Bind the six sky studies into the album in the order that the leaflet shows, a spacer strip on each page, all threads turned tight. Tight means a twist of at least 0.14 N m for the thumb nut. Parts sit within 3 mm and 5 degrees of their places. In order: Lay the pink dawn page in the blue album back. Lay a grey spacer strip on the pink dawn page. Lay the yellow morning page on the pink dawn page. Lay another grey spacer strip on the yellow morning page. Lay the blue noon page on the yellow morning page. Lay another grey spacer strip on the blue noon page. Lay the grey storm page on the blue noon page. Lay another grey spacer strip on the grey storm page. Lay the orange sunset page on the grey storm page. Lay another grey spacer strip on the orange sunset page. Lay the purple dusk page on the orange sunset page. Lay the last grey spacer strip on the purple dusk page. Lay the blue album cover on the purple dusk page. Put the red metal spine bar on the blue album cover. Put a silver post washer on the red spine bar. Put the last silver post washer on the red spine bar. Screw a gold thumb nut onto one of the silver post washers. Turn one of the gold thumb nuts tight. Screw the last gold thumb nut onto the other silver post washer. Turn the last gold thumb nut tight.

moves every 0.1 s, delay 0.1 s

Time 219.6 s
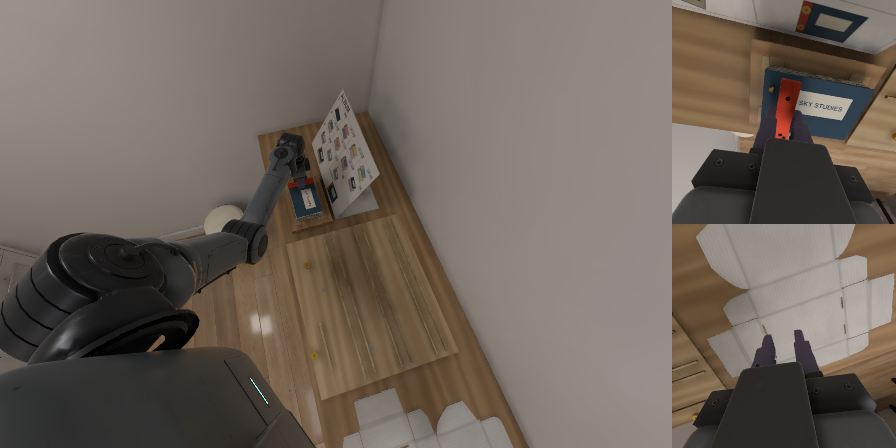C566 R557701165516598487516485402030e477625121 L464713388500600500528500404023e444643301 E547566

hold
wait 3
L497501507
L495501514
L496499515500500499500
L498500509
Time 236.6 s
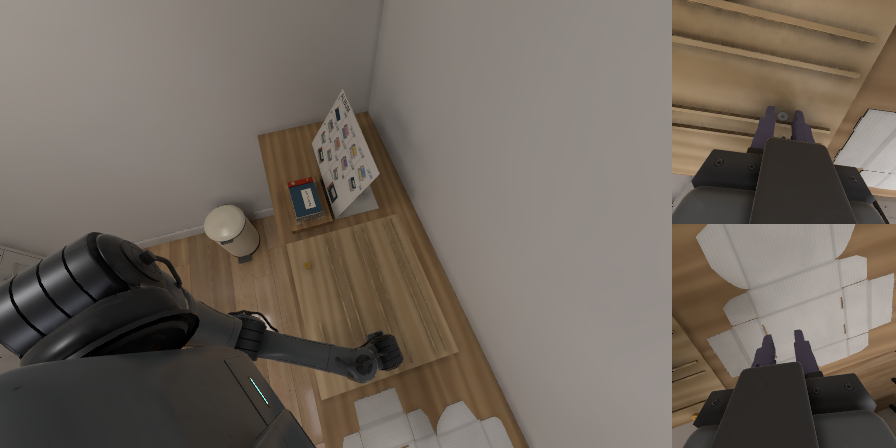C566 R557701165516598487516485402030e477625121 L531733240500600500528500404026e446653248 E547566

L500507499
L500503499
hold
hold
L500502500500500500485
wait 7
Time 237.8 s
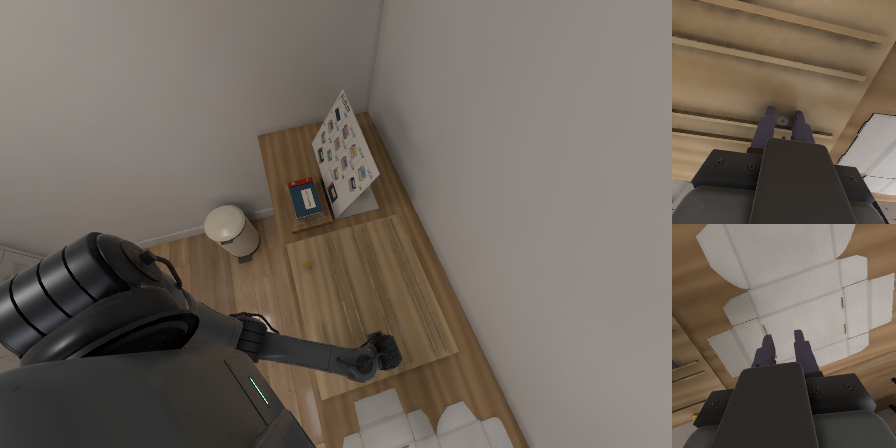C566 R557701166516598487516485402030e477625121 L531736240500600500528500404027e447652247 E547566

hold
L500502500
hold
L500502500500500500497
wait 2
L500493500
L499482501
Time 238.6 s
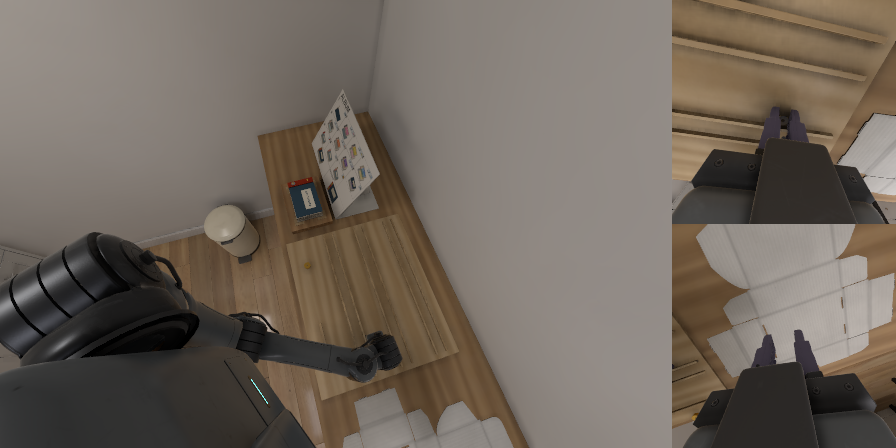C566 R557701165516598487516485402030e477625121 L531736240500600500528500404014e447652247 E547566

L498471506
L495467515
L488475531
L482486546
L478492556
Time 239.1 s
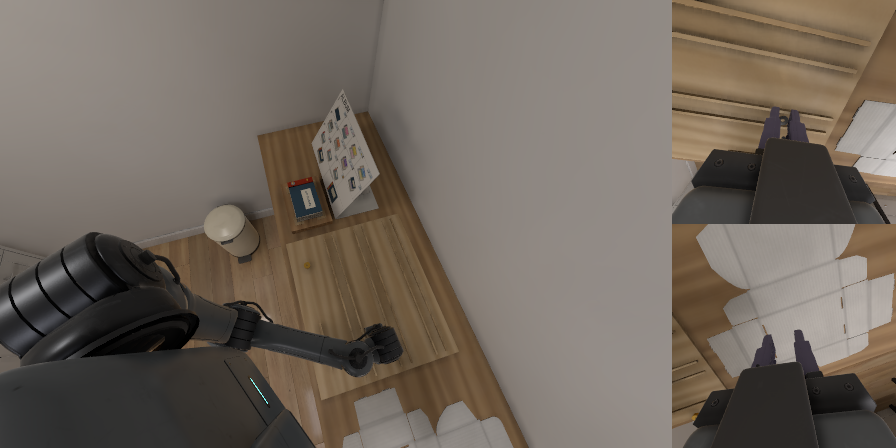C566 R557701165516598487516485402030e477625121 L529723244501600500528500404014e441654255 E547566

L477493559
L476494561
L476494561
L477494560
L477494560
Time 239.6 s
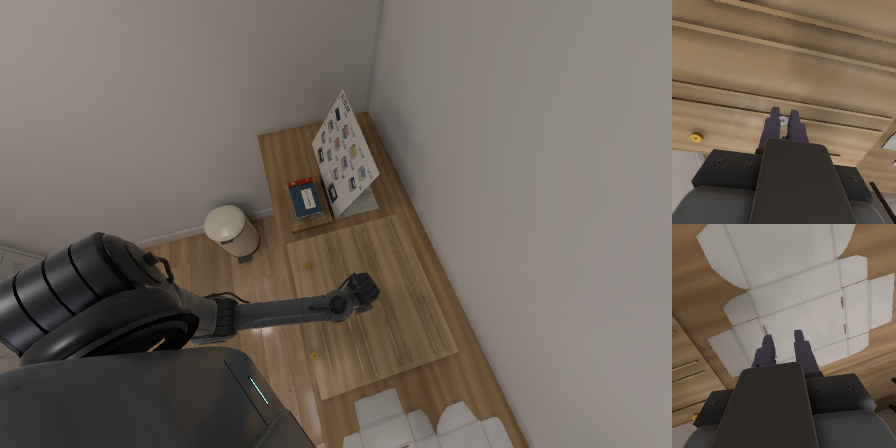C566 R557701166516598488516485402030e477625121 L516719276500600499528499404014e429654257 E547566

L476494561
L477494560
L478494560
L477493561
L477493560
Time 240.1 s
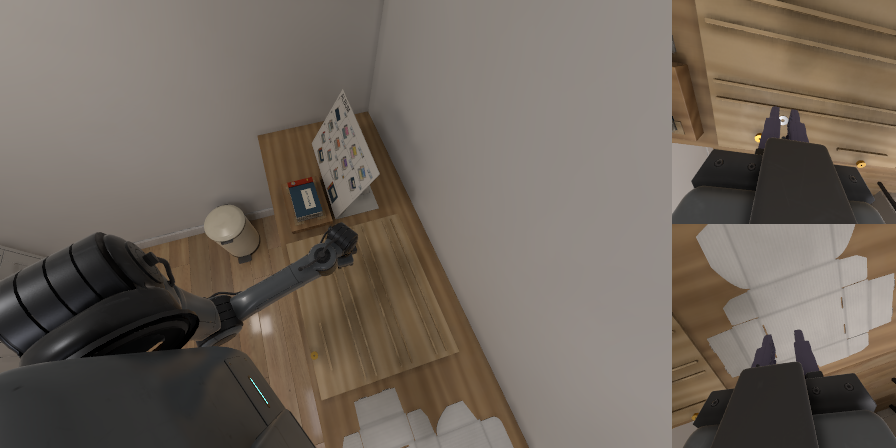C566 R557701165516598487516485402030e477625121 L502715312500600500528499404014e432654257 E547566

L476494560
L477494560
L477493560
L477493561
L476494561
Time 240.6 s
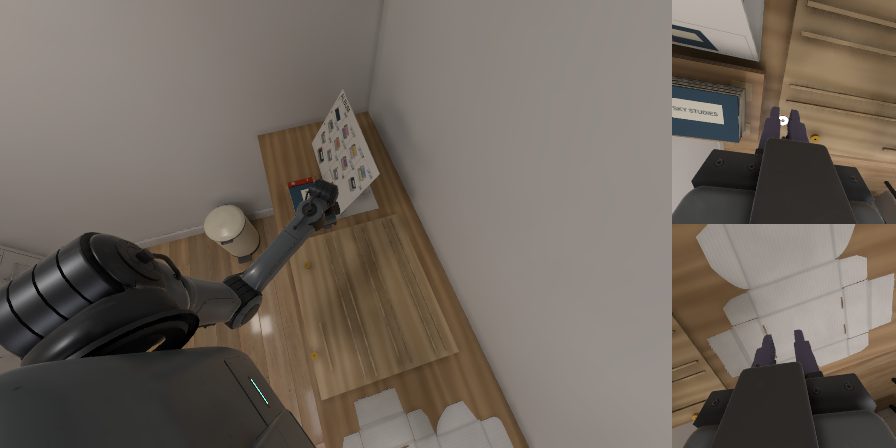C566 R557701165516598488516485402030e477625121 L489711346500600499528499404014e441653269 E547566

L477495561
L478497560
L479498559
L480499556
L484500546
